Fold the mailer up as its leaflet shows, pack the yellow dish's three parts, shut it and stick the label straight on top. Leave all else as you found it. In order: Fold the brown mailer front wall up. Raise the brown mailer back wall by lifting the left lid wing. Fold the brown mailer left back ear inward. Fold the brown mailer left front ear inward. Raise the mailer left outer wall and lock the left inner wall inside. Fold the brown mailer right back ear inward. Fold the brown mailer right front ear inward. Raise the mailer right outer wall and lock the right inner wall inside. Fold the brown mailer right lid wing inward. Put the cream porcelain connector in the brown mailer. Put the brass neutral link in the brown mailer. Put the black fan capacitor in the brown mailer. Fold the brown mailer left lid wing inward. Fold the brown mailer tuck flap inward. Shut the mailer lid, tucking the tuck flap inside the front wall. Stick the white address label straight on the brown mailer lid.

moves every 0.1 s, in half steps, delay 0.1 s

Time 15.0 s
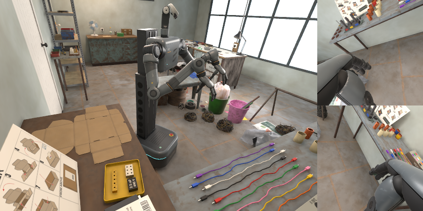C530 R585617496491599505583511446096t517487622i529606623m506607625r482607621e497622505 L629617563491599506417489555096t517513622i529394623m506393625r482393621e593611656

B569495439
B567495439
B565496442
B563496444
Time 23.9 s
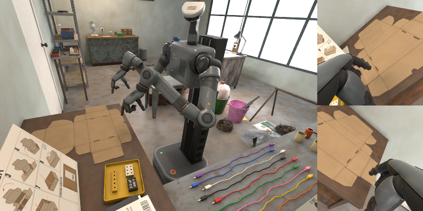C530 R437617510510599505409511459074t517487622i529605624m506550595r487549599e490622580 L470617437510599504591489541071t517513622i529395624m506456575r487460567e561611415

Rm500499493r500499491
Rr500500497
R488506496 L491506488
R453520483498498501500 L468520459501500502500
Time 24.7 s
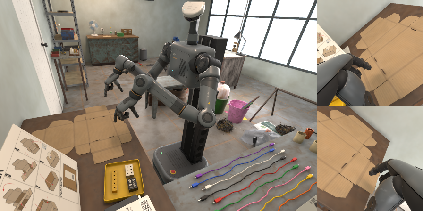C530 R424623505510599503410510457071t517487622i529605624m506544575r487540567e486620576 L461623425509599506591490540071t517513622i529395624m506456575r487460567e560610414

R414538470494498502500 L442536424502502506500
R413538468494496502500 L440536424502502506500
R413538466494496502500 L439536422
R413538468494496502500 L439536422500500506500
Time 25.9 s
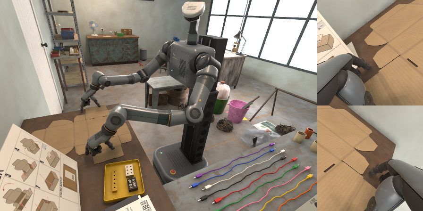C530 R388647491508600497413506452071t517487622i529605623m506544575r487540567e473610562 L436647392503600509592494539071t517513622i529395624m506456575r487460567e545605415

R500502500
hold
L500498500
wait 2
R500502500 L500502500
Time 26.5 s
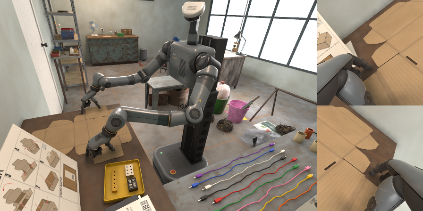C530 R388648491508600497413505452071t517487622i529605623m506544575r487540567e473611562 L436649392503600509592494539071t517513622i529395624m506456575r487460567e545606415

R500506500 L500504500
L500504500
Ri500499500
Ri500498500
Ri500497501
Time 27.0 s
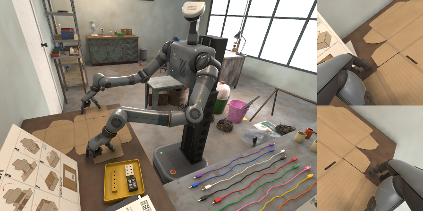C530 R388648491508600496413505452071t517487622i529605623m506544575r487540567e473611562 L436649391503600509592494539071t517513622i529395624m506456575r487460567e545606415

Ri499495502
Ri499493502 L500502500
Ri499492502 L500504500
Ri499492502 L500506500
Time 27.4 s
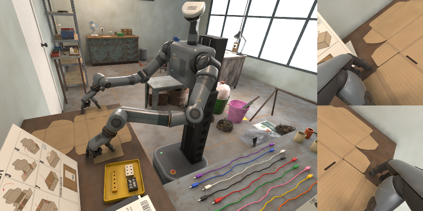C530 R387648491507600496413505452070t517487622i529604624m506544575r487540567e473611562 L436649391503600509592494539071t517513622i529395624m506456575r487460567e545606415

Ri499492502
Ri499492502
Ri499492502
Ri499492502
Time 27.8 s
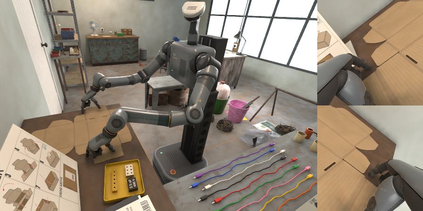C530 R387648490507600496413504452068t517487622i528599625m506544575r487540567e473611562 L436650391502600509592495539071t517513622i529395623m506456575r487460567e545606416

Ri499492502
R503508501i499492502 L499504503
R510506498 L502504510
R518506497i499493501 L504502518i500501500
R520506497i499495501 L508502521i500503501
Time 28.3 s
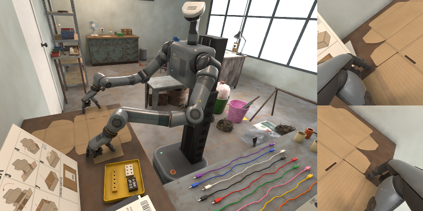C530 R388648490507600496412504452066t517487622i528596626m506544575r487540567e474611562 L436650393502600509592495539071t517513622i529394623m506456575r487460567e545607416

R524504502502500495500i500497500 L514502525i499505501
R536504523i500498500 L528502536501500497500i499506502
R548504544502500495500i500498500 L543502546502500495500i499507502
R553504555i500498500 L551500551i499508502e546514498
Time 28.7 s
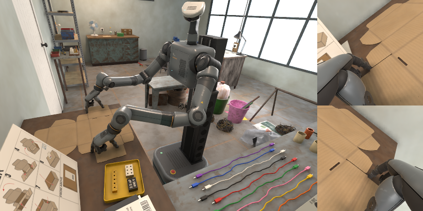C530 R395648493508600496412505452067t517487622i528597626m506544575r487540567e477614565 L440650399502600509592494539071t517513622i529395623m506456575r487460567e549609416

R553502555504500494500 L552502553502502495500i499509502
R551502551 L552504553502502495500i499508502
R549502552502500495500 L551504551502500493500i499508502
R552502553502500495500e536510551 L551504551502500493500i499508502
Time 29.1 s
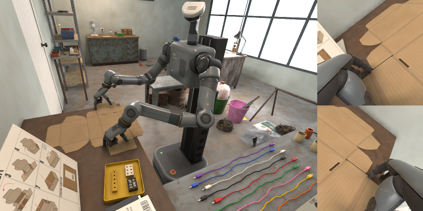C530 R405647504510599498412508452067t517487622i528597625m506544575r487540567e485619575 L451649411504599510592493539068t517513622i528401625m506456575r487460567e560613417

R549502550504500494500i500497501 L547504551
R535502538 L538506539502502495500
R522502526i500496501 L524506525
R511504511 L511506511502500495500
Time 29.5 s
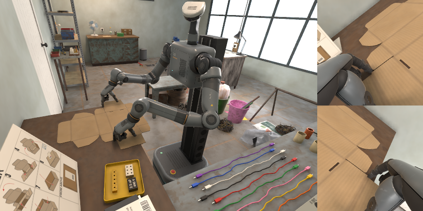C530 R414647514512599499413510452066t517487622i528596626m506544575r487540567e492621585 L460649420505599510592491538066t517513622i528404626m506456575r487460567e568615419

R503504503
Ri500498500
Li500504501
R500504500501500497500
hold
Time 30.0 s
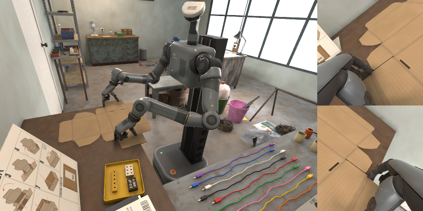C530 R415647515512599499413510452066t517487622i528596626m506544575r487540567e494622586 L460649421506599511592490539066t517513622i528404626m506456575r487460567e569615419

Li500503500
Ri500497501
Li500502500
hold
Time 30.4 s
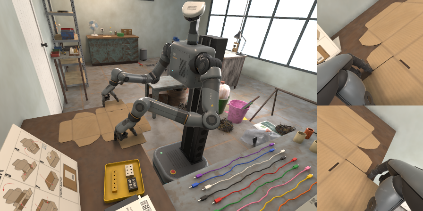C530 R415647515512599499413510452066t517487622i528596626m506544575r487540567e494622586 L460649421506599511592490539067t517513622i528403626m506456575r487460567e569615419

Li500503501
hold
R502502499 L501506502
R511478496499500503500i500498500 L490484508500510496500
R526448490495500508500 L478456517499524496500
R554448484491502521500i501507499 L463454527498538501500i500501500
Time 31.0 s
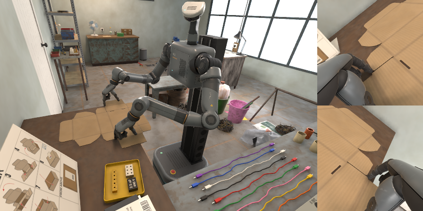C530 R418642514509600497412507452065t517487622i528594626m506544575r487540567e495622587 L458645422508599510594489531065t517513622i528406626m506456575r487460567e566614418

R583472478486502531500i501510498 L458476537498550501500i501492498
R600488476482502537500i501509498 L457492544496556501500i501490498
R604492474482502537500 L455496545496558501500i501491498
R601494473482502537500 L452498543496556501500
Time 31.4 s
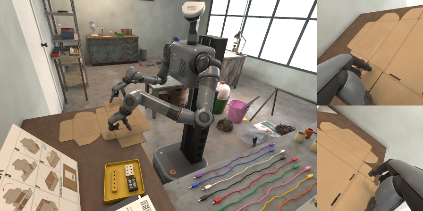C530 R437637509484598485413479455070t517487622i529604624m506544575r487540567e518626594 L449642431511599503599489491070t517513622i529396624m506456575r487460567e554609415

R600494471482502537500 L452498543496556501500
R601496473482502537500 L455498545498556501500
R599500474482502537500 L457496544498556501500
R580514474485500533500 L460496541497552503500
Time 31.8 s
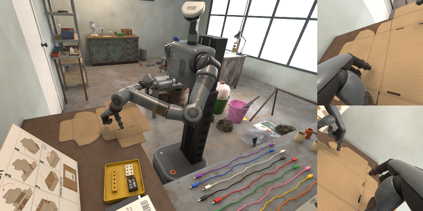C530 R454636504461589474420454461071t517487622i529605624m506544575r487540567e541624596 L440641439511599497589489456071t517513622i529395624m506456575r487460567e544605415

R555530475489500528500e606466469 L464498535497546503500
R540546476493502522500e556478484 L467502532498542501500
R532562477496502518500e496496517 L470514528498536501500
R521566477496500517500e452512533 L475526524498528501500
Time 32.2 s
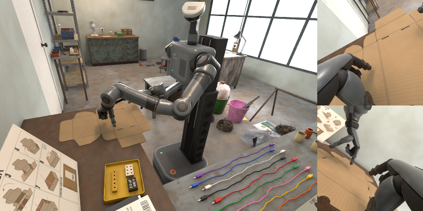C530 R465642499444577470430437467071t517487622i529605624m506544575r487540567e563617592 L432641446509599492569488429071t517513622i529395624m506456575r487460567e531600418

R504550475497500514500 L486532514498516501500
R489532470497502510500 L495532504
R479512467 L501534497
R474498469 L503530497
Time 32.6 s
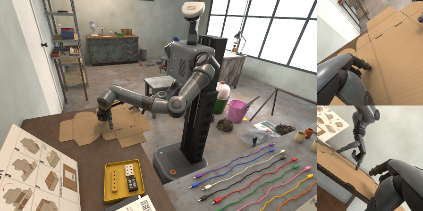C530 R464651493437571469436429469071t517487622i529605624m506544575r487540567e553622593 L429648448507599491561488422071t517513622i529394624m506456575r487460567e526599422

R481496484500498500500 L502524499
hold
R496502500500500500500 L500522500
hold
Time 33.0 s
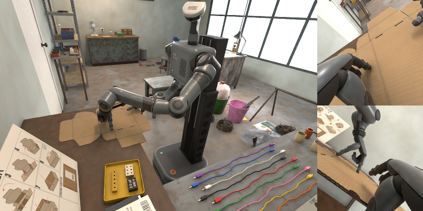C530 R463651491437571468437429468072t517486622i529605624m506544575r487540567e551624590 L429649448505600492561491422071t517513622i529394624m506456575r487460567e527600422

R496502500 L502522499
R494494500
R486470497502500495500t500502501e508500488
R480444492504500492500e508504480 L502520499
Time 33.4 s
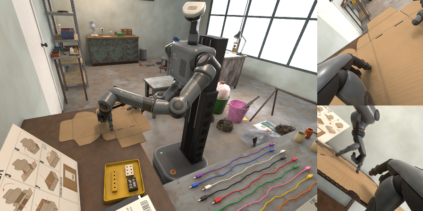C530 R462649491437571469437429468072t517486621i529605624m506544575r487540567e552624590 L429649448505600493562491422071t517513622i529394624m506456575r487460567e527600422

R480430492505500490500e501506478
R482426492505502490500t501505502e481512484 Li500502501
R478428491506502487500t501506502e453518490
R474432488506500487500e429524488
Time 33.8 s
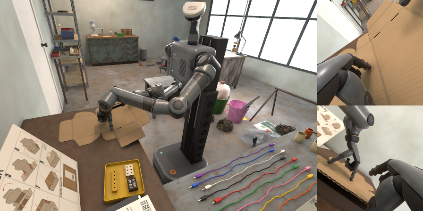C530 R460634490442576471431435467072t517486621i529605624m506544575r487540567e551625587 L429649448505600493562491422071t517513622i529394623m506456575r487460567e527600422

R471432485506500487500t500504501e423524477
R468434484508500486500t500502501e415522466
R463438482508500486500e401518462 Li500503501
R459442481506500487500e387512459
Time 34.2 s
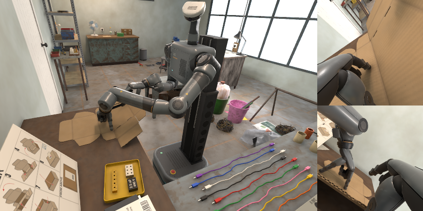C530 R454620486450583475426444463069t517489622i529605624m506544575r487540567e535630582 L429649448505600493562491422071t517513622i529394623m506456575r487460567e527600422

R452446480506500487500t500501500e381500457
R449448476508500486500e391492447
R444452476508500486500e396482445 Li500504501
R456466478504500488500t501500500e421480459
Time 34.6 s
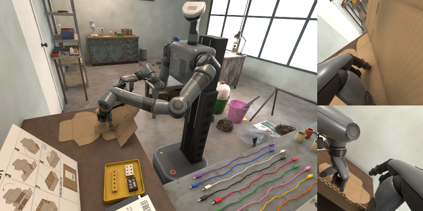C530 R445608482458588479421453461069t517488622i529605624m506544575r487540567e511630572 L429649448505600493562492422071t517513622i529394623m506456575r487460567e527600422

R500504500500500500500t501500500e496498508
R543542524494500513500t500500499e568514558
R561564533491502516500e590512588 Li499505502
R558574530491502516500
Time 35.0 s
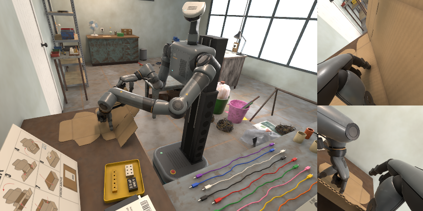C530 R447611483456587478422450461070t518488621i529605624m506544575r487540567e508629573 L429649448505600493562492422072t517513622i529393623m506456575r487460567e527600422

R550582524492500518500 Li499506502
R541580519493498515500t499502501
R525550510t500504502
R507520502t500505502 Li499505502
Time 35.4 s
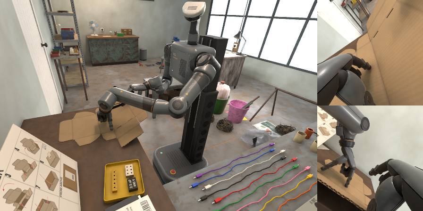C530 R457626488446580474428440465070t517488621i529605624m506544575r487540567e523628591 L429649449505600493562492422071t517513622i529394623m506456575r487460567e527600422

Rt500506502
hold
Rt501503500 Li499506501
Rt501500499
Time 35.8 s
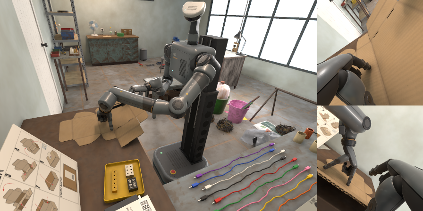C530 R458627488446580473428440465065t517493623i529605624m506544575r487540567e525627593 L429649449505600493562492422071t517513622i529394624m506456575r487460567e527600422

hold
R498510501501500502500t500499500 L508498499
R503520501499500503500t500498501 L514468503493500494500i499507502
R505524502497500503500t500498501 L529454515497506499500i499508502
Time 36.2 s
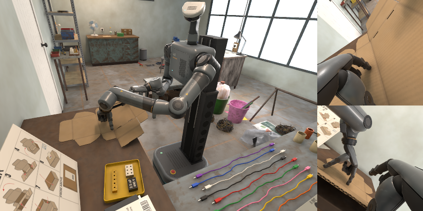C530 R458628488445579474429439465066t518492622i529605624m506544575r487540567e525627593 L430648449507599492562490422069t517513622i529398624m506456575r487460567e527600422

R508524504498500505500t500497500 L547460529506516504500i500498500
R510526505498500505500t500497499 L561480539511522507500i500494499
R510528503498500505500 L562494541511522507500
R505532502498500505500 L545512530508516505500
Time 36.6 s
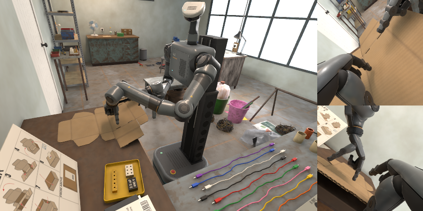C530 R459635489442577472431436466071t517487622i529605624m506544575r487540567e527626597 L442641457501600497550497414070t517513622i529396624m506456575r487460567e537603417

R503540503498500505500 L518528513i500499500
R503544501496498506500 L503536501502502499500
R500546500496498506500e486496509 L498538501
R501546502498500507500e485498506 L498538501
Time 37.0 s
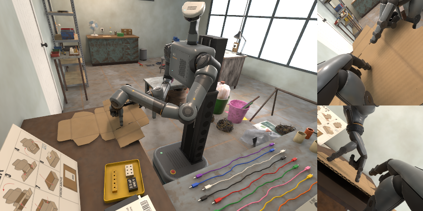C530 R460642489439574470434432467071t517487622i529605624m506544575r487540567e527625599 L444646459500600500547500412071t517513622i529395624m506456575r487460567e539605418

R503544501498500507500 L500540500
R500530500497500503500t500501500 L502532499
R497512499498500501500 L503524497
Rt500502501 Lt500498501
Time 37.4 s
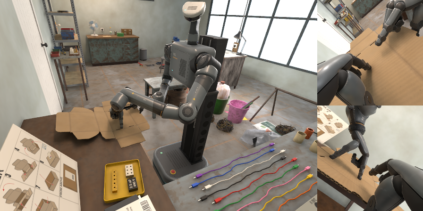C530 R460650490436570468437429469072t517485621i529605624m506544575r487540567e525624600 L444650459499600500548500412072t517515621i529395624m506456575r487460567e539607419

Rt500503501
Lt500497501
hold
Rt500499500
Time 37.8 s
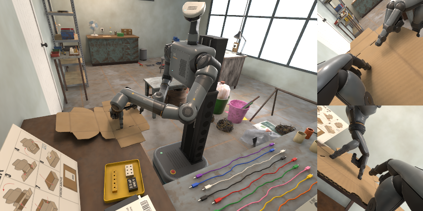C530 R460650490436570468437429469069t517488622i529605624m506544575r487540567e525624599 L444650459499600500548500412072t517514621i529395624m506456575r487460567e539607419

Lt500496501
hold
hold
hold
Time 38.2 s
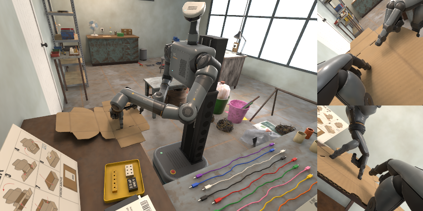C530 R460650490436570468437429469072t517486622i529605624m506544575r487540567e525624599 L444650459499600500548500412072t517514621i529394624m506456575r487460567e539607419

Lt500495502
hold
L501520497
R495498498 L501504497
R492496496 L497492499
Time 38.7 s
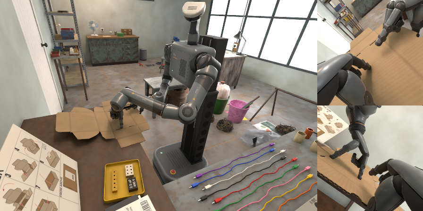C530 R460650490436570468437429469072t517486622i529605624m506544575r487540567e525624600 L444650459500600499548500412071t517513622i529394624m506456575r487460567e539607419

R492494496t500502501 L490496502500498500500t500496501
R497492497 L486504503500496500500
R499492498500498500500 L491518503t500501500
R497488499501500497500 L496524501t500502500
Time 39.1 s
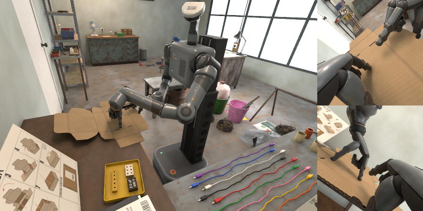C530 R459648489437571468437429468070t517487622i529605624m506544575r487540567e525625599 L442650459500600499549499413068t517510623i529395624m506456575r487460567e538606420

R496470501502506495500 L500524500
R494452502502512495500
R489446498504514492500 Li500498499
R479446495504516492500 Li500497499
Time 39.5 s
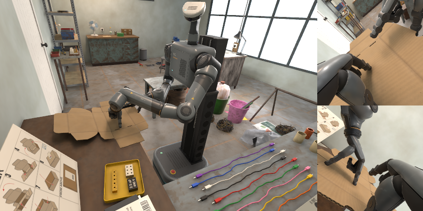C530 R459641490437573473433432471073t517485621i529605624m506544575r487540567e528625597 L441650459499600500549500413070t517512622i529396624m506456575r487460567e537606420

R469448492503520490500 Lt501500500
R462452489503522490500t501508503
R454460485504522488500t501509504e484520423 Li500497499
R446470482504520488500t501511504e458514426 Lt500501500i500497499
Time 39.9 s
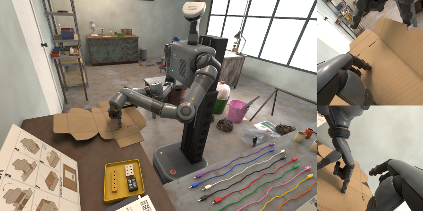C530 R454630489440578483425438479077t516481619i529605624m506544575r487540567e531629586 L441650459499600500549500413070t517512622i529396624m506456575r487460567e537606420

R442482477501516491500t501511504e440508441 Li500497499
R442494475500512496500t502511503e432502459
R442508475t502509503e429496475
R443518474t502508502e433492486 Li500497499
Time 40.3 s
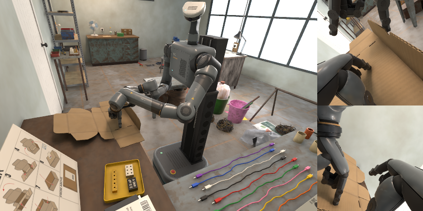C530 R443627484443582490419443487070t516488622i529605624m506544575r487540567e520631573 L441650459499600499549500413070t517513622i529395624m506456575r487460567e537606420

R447530477e450492491
R453536481
R471526490t501503501 Li500496499
R491508499t500501501 Lt500501499
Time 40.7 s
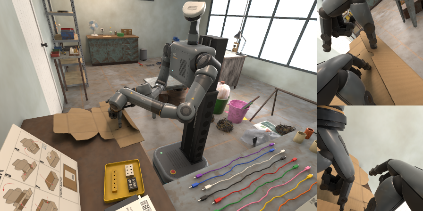C530 R434632480444582491419443487067t518491623i529605624m506544575r487540567e510630570 L441650459499600499549500413070t517512622i529395624m506456575r487460567e537606420

R517486511t500501501
R540474521t499500500 Lt500502499
R555478528t499499500
R562492530501496502500t499498500
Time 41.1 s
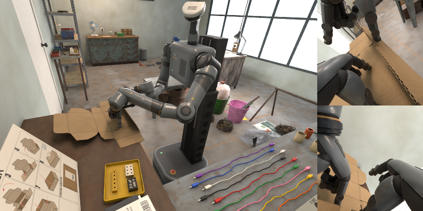C530 R440628483443582490419443487067t517491623i529605624m506544575r487540567e512630572 L441650459499600500549500413070t517512622i529395624m506456575r487460567e537606420

R565512527498486507500e529494572
R559524521498480511500t500498499
R534520511499486509500t500498500 Lt500502499i501495498
Lt500502498
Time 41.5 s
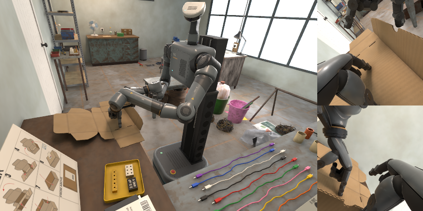C530 R453630489440578484424438479069t517489622i529605624m506544575r487540567e519629585 L441650459499600499549500413070t517513622i529396624m506456575r487460567e537606420

Lt499503498
Lt499505498
Lt499505498
Lt499505498
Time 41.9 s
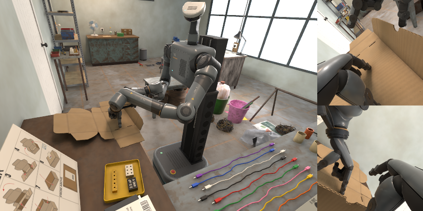C530 R454630489439578483425437479070t517488622i529605624m506544575r487540567e519629588 L441650459499600500549500413071t517513621i529395624m506456575r487460567e537606420

R496502500
R494504500
hold
R496502500
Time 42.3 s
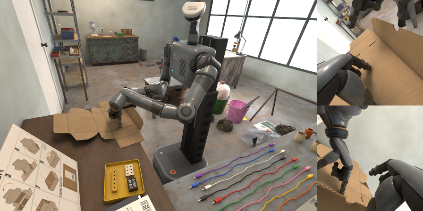C530 R453630489440578483425437479071t517487622i529605624m506544575r487540567e519629588 L441650459499600500549501413074t516516620i529394624m506456575r487460567e537607420

hold
hold
Lt500501499
hold
hold
Lt500502499
hold
Li500497499
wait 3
R505492502504494492500 L510478481
R512484504508488482500 L518440461498494494500i500498499
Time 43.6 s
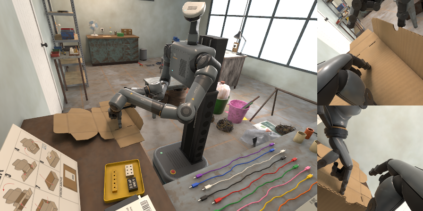C530 R453630489440578483425437479071t517487622i529605624m506544575r487540567e519629588 L441650459499600501549501413075t516517619i529394623m506456575r487460567e537607420

R510486503514484469500 L512428440504476492500t501498502i500501500
R506492498520478461500e478502476 L510444424510458486500t501497503i500502501
R501498491522472456500e461502465 L505462415513450482500i500502501
R496504489523472453500e455502455 L500472413512448481500t500497501
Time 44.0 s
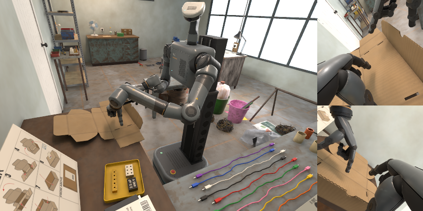C530 R456628489459590486417457464071t517487622i529605624m506544575r487540567e518629586 L445638448505600504563500423074t517516620i529393623m506456575r487460567e542603414

R496508489523472453500e453500447 L500476413512446481500
R496514489521474458500 L503474416513446482500
R497532491516480468500 L503474418513446482500
R495550491509486479500 L502478418513446482500
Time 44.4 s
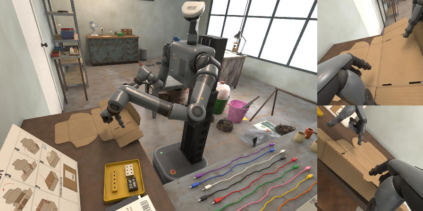C530 R456631487496600499420496440071t517487622i529605624m506544575r487540567e507629574 L446631427515597520591495458071t517513621i529394624m506456575r487460567e547600409

R492560495505494490500 L492488426516448486500
R490560497 L483498436517448489500
R492550496 L472510448521446492500
R492540496 L466520459522446496500
